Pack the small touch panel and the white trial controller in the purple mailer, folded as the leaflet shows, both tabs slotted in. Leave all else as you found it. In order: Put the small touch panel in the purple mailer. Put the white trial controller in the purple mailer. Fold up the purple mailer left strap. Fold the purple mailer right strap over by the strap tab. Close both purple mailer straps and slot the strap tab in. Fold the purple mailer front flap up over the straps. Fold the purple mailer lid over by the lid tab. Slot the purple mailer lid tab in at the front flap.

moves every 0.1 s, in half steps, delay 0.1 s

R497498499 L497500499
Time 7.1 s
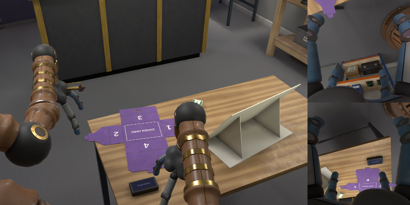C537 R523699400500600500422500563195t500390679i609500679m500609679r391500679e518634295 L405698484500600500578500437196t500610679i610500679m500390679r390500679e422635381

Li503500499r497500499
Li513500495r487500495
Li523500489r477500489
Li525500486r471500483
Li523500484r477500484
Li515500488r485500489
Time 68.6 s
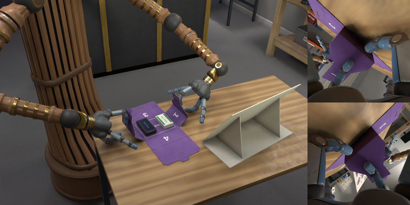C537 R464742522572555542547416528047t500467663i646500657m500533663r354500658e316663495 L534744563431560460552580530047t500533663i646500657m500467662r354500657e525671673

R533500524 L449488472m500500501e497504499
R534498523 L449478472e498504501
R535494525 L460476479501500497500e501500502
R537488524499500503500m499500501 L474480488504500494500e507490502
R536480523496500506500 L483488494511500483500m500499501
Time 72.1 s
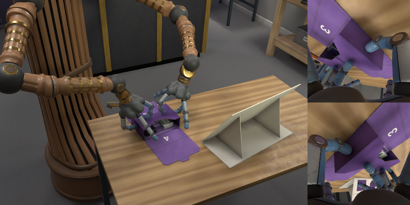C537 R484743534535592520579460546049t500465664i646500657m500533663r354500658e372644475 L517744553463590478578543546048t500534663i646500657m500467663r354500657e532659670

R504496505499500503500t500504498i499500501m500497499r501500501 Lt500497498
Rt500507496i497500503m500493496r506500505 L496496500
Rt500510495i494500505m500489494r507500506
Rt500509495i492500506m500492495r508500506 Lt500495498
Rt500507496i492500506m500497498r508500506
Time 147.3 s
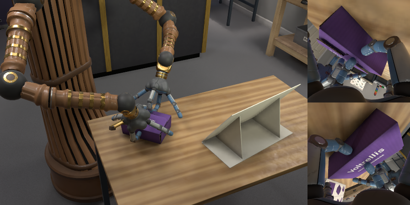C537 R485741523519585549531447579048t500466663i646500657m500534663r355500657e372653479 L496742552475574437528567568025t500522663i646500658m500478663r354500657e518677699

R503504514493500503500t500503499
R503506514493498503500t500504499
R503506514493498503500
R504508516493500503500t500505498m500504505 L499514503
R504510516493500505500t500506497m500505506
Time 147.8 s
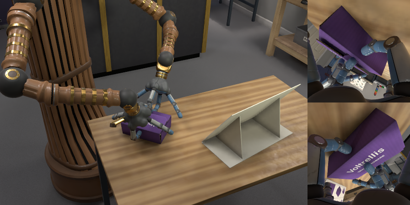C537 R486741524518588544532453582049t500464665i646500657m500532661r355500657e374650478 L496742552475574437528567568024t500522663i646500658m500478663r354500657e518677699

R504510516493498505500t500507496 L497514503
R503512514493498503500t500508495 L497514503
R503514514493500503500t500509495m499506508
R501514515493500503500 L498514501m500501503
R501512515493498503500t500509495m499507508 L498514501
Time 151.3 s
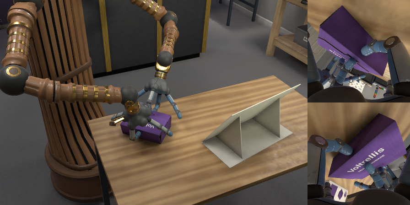C537 R485741522515591538534459585047t500467663i646500657m500533663r355500657e376647477 L496742551476577440528564571027t500522663i646500658m500476664r354500657e519676696

R499504503506500498500 L499506503
R499504503505500496500 Lm501505498
R501504504506500498500 L499506503
R501502504504500499500m500501500 Lm501506498
R500502504504500499500
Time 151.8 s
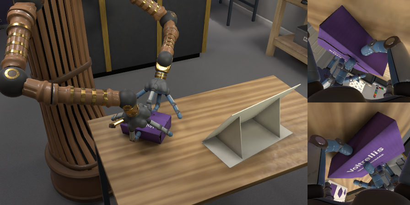C537 R485742522517588543533453582045t500467663i646500657m500531663r355500657e374649478 L496742550476576440528564571026t500522663i646500658m500476663r354500657e519676696

Lm501506498
Lm501507499
Rm500502501
Lm501507498
hold
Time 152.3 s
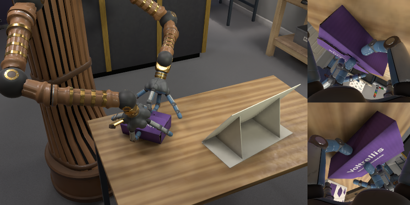C537 R485742522518588545533452581046t500466663i646500657m500533663r355500657e373650478 L496742550476576440528565571025t500522663i646500658m500477663r354500657e519676696

hold
Lt500500499
hold
R501500502502500499500 Lt500499499m501507497
R501500502504500499500
R498498501503500497500
R499498503 Lt500499500m500507498
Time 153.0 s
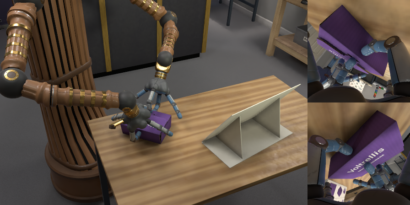C537 R485742523518587546533451581047t500467663i646500657m500533663r355500657e373651478 L496742550476576440528565571025t500522662i646500658m500477663r354500657e519676696

R500500504502500499500m500501501
R502500506
R503500507 Lt500499500
R501500508
R501500508
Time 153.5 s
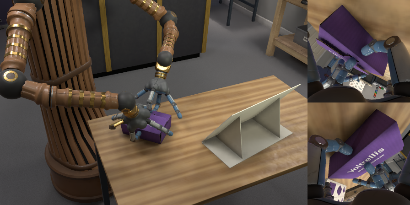C537 R485741523519586547532449580048t500466663i646500657m500534663r355500657e372652479 L496742551476576440528565571025t500522663i646500658m500478663r354500657e519676696

R501500508m500500501 Lm500508497
R501500508
R503500507
Rt500502500 Lt500499500
R500502506
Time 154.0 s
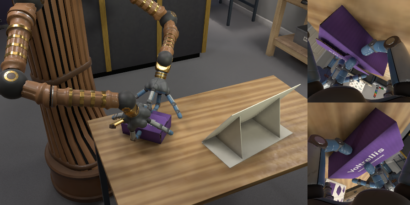C537 R485741524519586547532449580049t500465663i646500657m500534663r355500657e372652479 L496742551476576440528565571025t500522663i646500658m500478663r354500657e519676696

Rm500500501
hold
Rt500503499
R501502508m500499501
R502502510
R502502512498498501500
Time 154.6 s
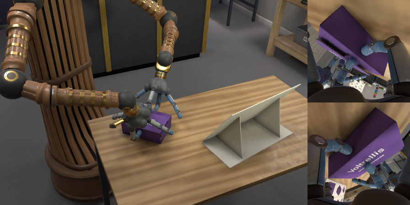C537 R486741524519586547532449580049t500465664i646500657m500534663r355500657e372652479 L496742551476576440528564571025t500522663i646500658m500478663r354500657e519676696

R502502512t500504498m500499500
R503504514496500501500
Rm501499500 Lt500498500
R502504512498500501500t500505498
R502504512498500501500t500506498
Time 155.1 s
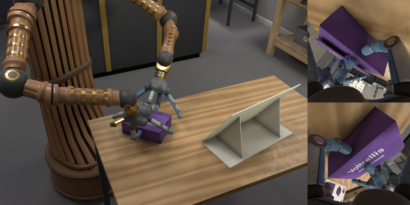C537 R486741525518587545533451581050t500464664i646500657m500534662r355500657e374651478 L496742551476577440528564571024t500522663i646500658m500479663r354500657e519676697

hold
R502506510500498500500t500507498
Rt500507499
Rt500507499m501499502
Rt500507499 Lt500497499m500506498
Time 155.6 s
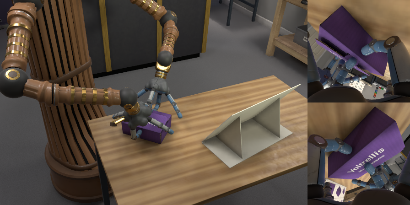C537 R486741525518588544533452582050t500465665i646500657m500534662r355500657e374651478 L496742551476577440528564571024t500522663i646500658m500479662r354500657e519676697

R502504512502498499500
R502504512504498499500m501497501
R502504510506498498500e503508503
R502504510506500498500t500507498
R502504510506500498500 Lm500505499
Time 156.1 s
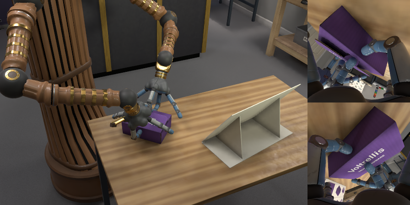C537 R486740525518587546532450580050t500466665i646500657m500535664r355500657e374651478 L496742551476576440528564571024t500522663i646500658m500479662r354500657e519676697

Rm501496499
Rm500495498 Lm500504500
hold
Rt500507498
Lt500497498
Rm500497499 Lm500503500
R504502516502498499500 Lm500503501
Rt500506498
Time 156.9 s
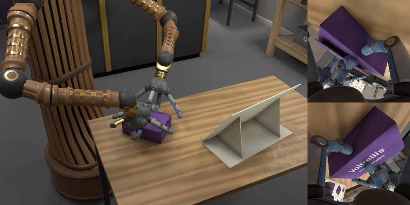C537 R486740525519586547532449580046t500467666i646500657m500533663r355500657e373652478 L496742551476576440528565571023t500522663i646500658m500480662r354500657e519676697

R504502518m500498499 Lm500502501
R504504518500500500500 Lt500496498
R504504518498498501500 Lm500501502
R504504516498498501500t500506498m499499500
R504506516498498501500m499500500 Lm500500502
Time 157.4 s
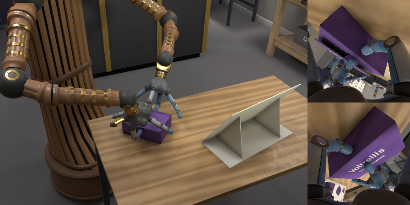C537 R486740525518587546532451581046t500466666i646500657m500532662r355500657e374651478 L496742551476576440528565571023t500522663i646500658m500480662r354500657e519676697

R504506516498498501500
Rt500506497
Rm500501501 Lm500500503
R503506514502500499500m500501502 Lm500499503
Rm499502503 Lt500496497
R503504514t500506498
